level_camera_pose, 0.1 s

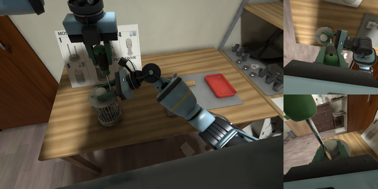R -159 392 313, -93 31 -18, -19 1 98, 40. L -117 241 317, -1 100 2, 99 1 11, 33. Base. Head -12 52. Camera 1338, 0 79 61, 100 0 0
R460598328407531482481501598040 L471560329499600502599501511033 B500500500 E500500

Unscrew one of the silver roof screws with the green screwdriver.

R460598328407531482481501598001 L471560329500600501593501464000
